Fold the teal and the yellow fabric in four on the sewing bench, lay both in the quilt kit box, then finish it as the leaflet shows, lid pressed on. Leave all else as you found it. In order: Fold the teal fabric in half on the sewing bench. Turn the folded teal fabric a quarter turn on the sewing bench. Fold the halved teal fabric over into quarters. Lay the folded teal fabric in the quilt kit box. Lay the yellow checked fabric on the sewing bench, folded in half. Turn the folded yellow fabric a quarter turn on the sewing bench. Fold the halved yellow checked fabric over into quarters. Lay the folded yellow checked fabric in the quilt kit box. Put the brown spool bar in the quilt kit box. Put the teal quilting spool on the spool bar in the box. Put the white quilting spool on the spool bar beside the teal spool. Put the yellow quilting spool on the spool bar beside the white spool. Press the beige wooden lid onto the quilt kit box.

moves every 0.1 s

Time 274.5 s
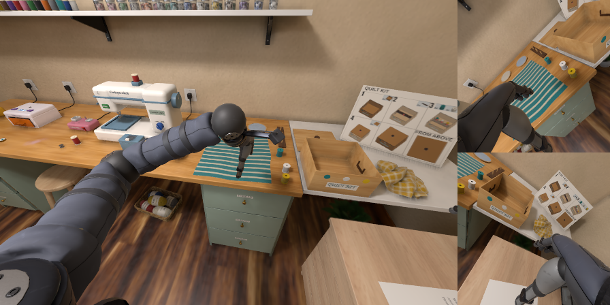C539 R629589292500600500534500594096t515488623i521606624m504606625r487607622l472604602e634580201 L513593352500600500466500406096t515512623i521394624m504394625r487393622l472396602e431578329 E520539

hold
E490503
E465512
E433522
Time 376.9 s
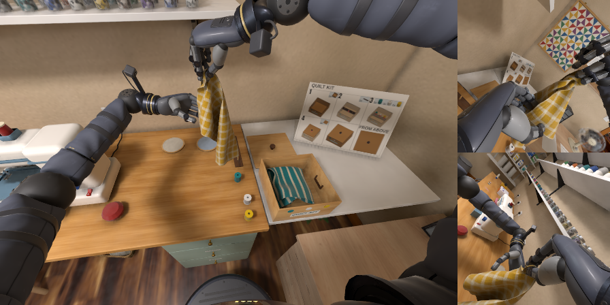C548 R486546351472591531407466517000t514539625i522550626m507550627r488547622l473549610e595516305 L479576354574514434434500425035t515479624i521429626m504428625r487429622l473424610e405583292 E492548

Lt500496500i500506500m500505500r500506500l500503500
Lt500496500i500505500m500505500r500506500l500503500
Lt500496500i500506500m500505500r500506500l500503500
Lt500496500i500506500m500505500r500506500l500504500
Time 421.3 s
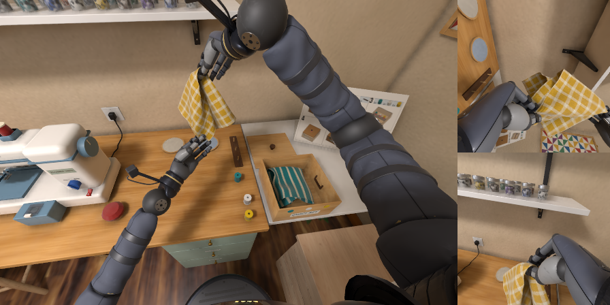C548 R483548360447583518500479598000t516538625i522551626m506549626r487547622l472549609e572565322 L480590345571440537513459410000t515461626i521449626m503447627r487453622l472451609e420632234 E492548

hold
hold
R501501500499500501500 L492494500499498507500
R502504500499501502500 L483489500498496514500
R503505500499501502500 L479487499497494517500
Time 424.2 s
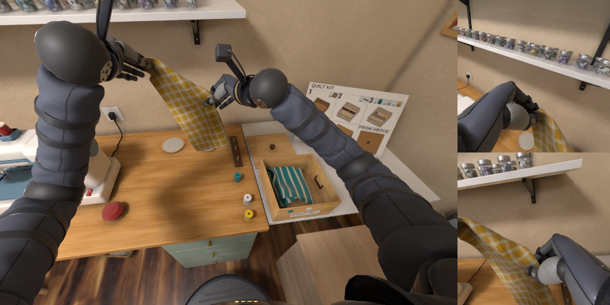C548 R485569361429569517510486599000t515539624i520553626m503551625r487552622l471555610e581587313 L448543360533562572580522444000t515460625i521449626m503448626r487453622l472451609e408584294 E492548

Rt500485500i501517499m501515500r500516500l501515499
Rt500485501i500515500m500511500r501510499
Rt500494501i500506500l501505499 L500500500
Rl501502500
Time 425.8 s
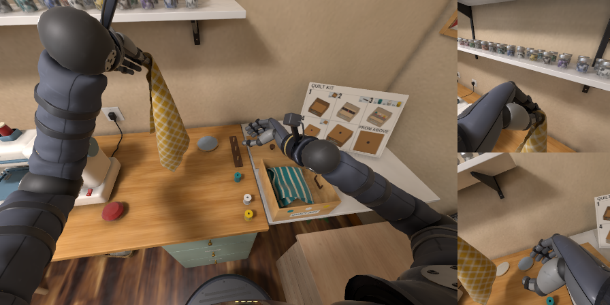C548 R515590347421554528527490596040t515520624i521574625m504574625r487575622l473576609e614601277 L448540362526564572580527446000t515460625i521449626m503449626r487453622l472451609e408580296 E492548

hold
hold
hold
hold
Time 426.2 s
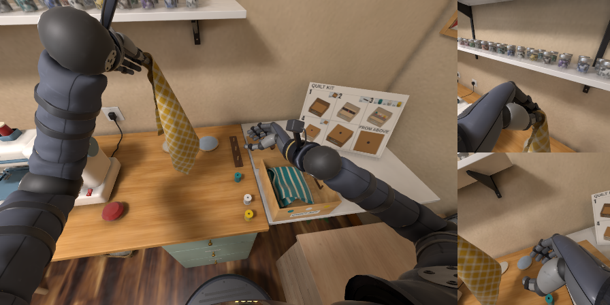C548 R517593345420553529529491595040t515519624i521574625m504574625r487575622l473576609e615601275 L448540362526564572580527446000t515460625i521449626m503449626r487453622l472451609e409580296 E492548

hold
hold
R500500500500500501500
hold
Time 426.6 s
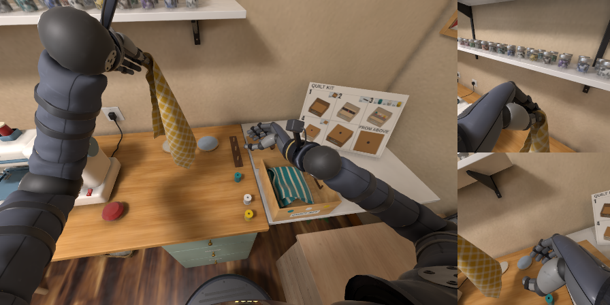C548 R517593346420553529529491595040t515519624i521574625m504574625r487575622l473576609e615601275 L448540362526564572580527446000t515460625i521449626m503449626r487453622l472451609e409580296 E492548

hold
hold
hold
hold
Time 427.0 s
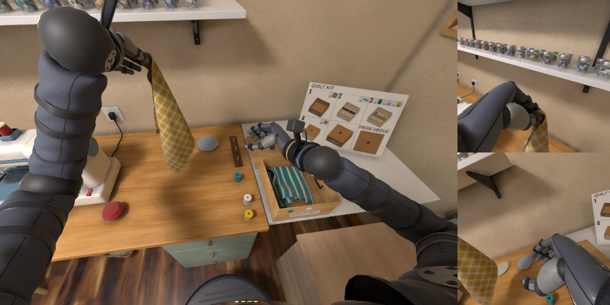C548 R517593346420552529529491595040t515519624i521574625m504574625r487575622l473576609e615601275 L448540362526564572580527446000t515460625i521449626m503449626r487453622l472451609e409580296 E492548

hold
hold
hold
hold
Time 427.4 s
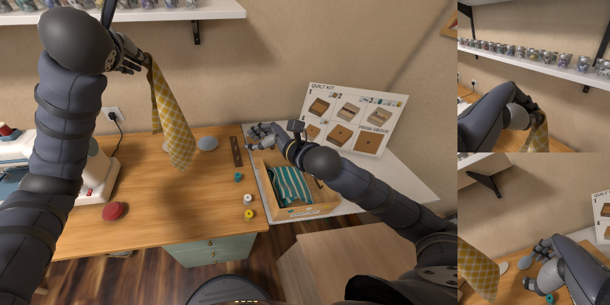C548 R517593346420552529529491595040t515519624i521574625m504574625r487575622l473576609e615601275 L448540362526564572580527446000t515460625i521449626m503449626r487453622l472451609e409580296 E492548

hold
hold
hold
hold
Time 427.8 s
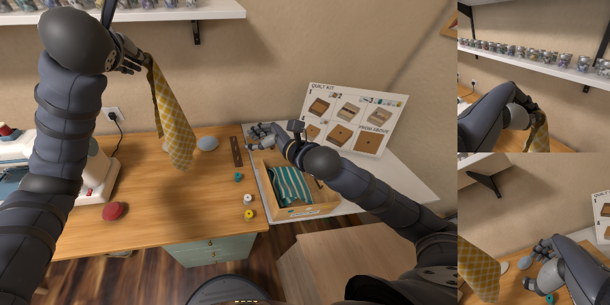C548 R517593346420552529529491595040t515519624i521574625m504574625r487575622l473576609e615601275 L448540362526564572580527446000t515460625i521449626m503449626r487453622l472451609e409580296 E492548

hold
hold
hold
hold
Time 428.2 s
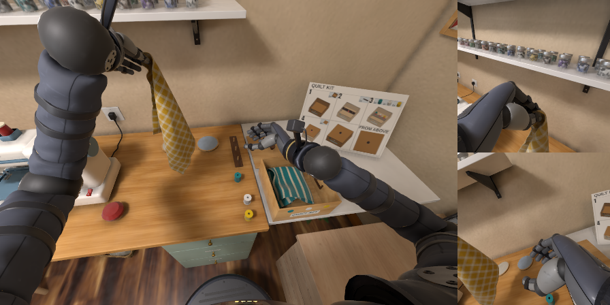C548 R517593346420552529529491595040t515519624i521574625m504574625r487575622l473576609e615601275 L448540362526564572580527446000t515460625i521449626m503449626r487453622l472451609e409580296 E492548

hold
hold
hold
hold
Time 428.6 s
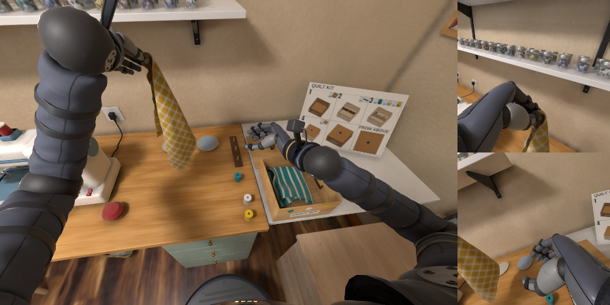C548 R517593346420552529529491595040t515519624i521574625m504574625r487575622l473576609e615601275 L448540362526564572580527446000t515460625i521449626m503449626r487453622l472451609e409580296 E492548

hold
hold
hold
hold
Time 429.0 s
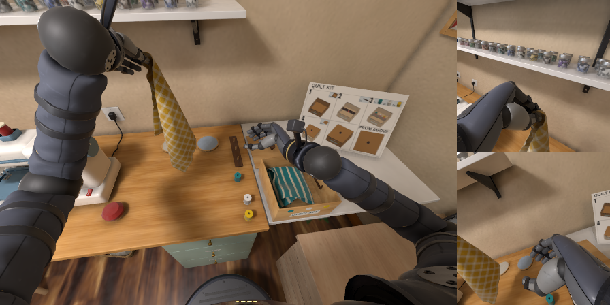C548 R517593346420552529529491595040t515519624i521574625m504574625r487575622l473576609e615601275 L448540362526564572580527446000t515460625i521449626m503449626r487453622l472451609e409580296 E492548

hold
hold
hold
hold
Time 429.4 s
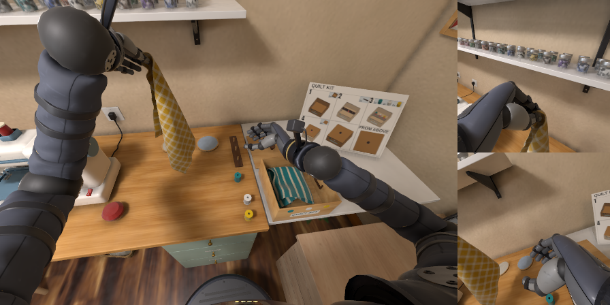C548 R517593346420552529529491595040t515519624i521574625m504574625r487575622l473576609e615601275 L448540362526564572580527446000t515460625i521449626m503449626r487453622l472451609e409580296 E492548

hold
L503500501501499508500
L506500503502498515500
L507500504503497518500
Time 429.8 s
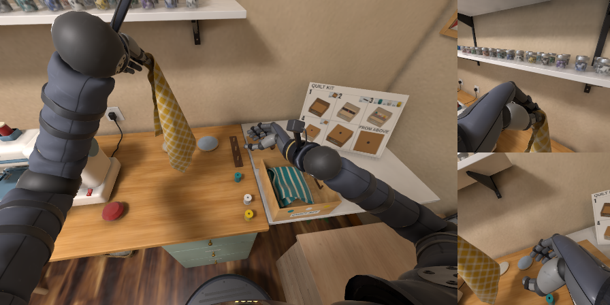C548 R517593346420552529529491595040t515519624i521574625m504574625r487575622l473576609e616601275 L449540362518566573577536448000t515460625i521449626m503449626r487453622l472451609e409578296 E492548

L508500504504497518500
L507500503504497518500
L507501503503497518500e497489502
L507501504503497517500
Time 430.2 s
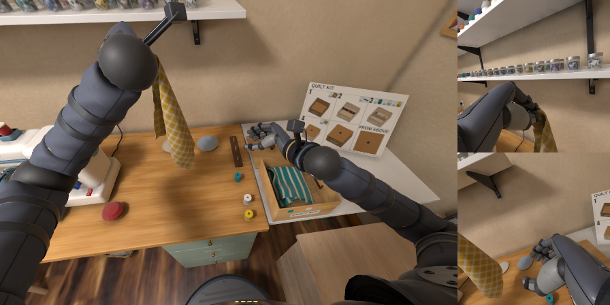C548 R517593346420552529529491595040t515519624i521574625m504574625r487575622l473576609e615601275 L451540364497564576567558453000t515460625i521449626m504449626r487453622l472451609e408574297 E492548

L507501504503498517500
L508501503503498518500
L507502503503497518500
L507502504503497517500
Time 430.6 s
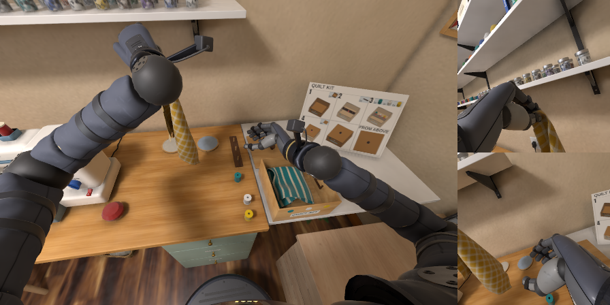C548 R517593346420552529529491595040t515519624i521574625m504574625r487575622l473576609e615601275 L453540365480559578553574458000t515460625i521449626m504449626r487453622l472451609e408571298 E492548

L507501504503498517500e500490502
L507501504503498518500
L507502504503497518500
L507503504503497518500
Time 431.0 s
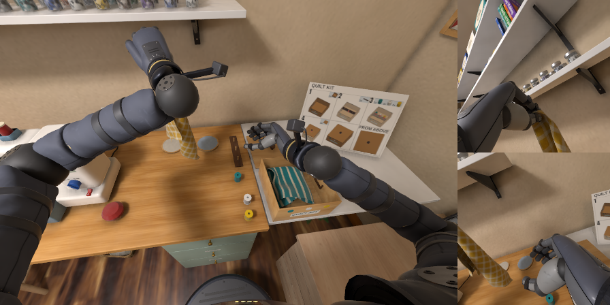C548 R517593346420552529529491595040t515519624i521574625m504574625r487575622l473576609e615601275 L455541368461546579531588464000t515460625i521449626m504449626r487453622l472451609e408567299 E492548

L507502504503498518500
L506502504503498517500
L506502503503497517500e499492501
L506502504503497518500e499491501
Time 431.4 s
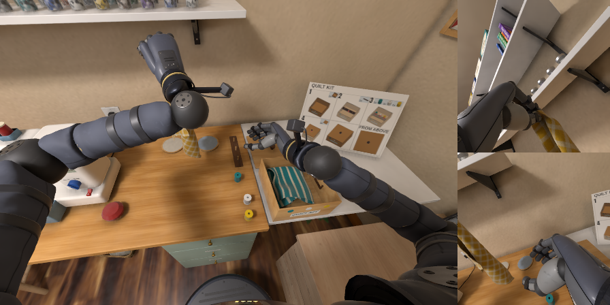C548 R517593346420552529529491595040t515519624i521574625m504574625r487575622l473576609e615601275 L458541369448531579508595468000t515460625i521449626m504449626r487453622l472451609e409565300 E492548

L507502504503498518500e500492501
L506503504503498518500e501494501
L505503504503497518500e501494501
L505503504503497517500e501494501
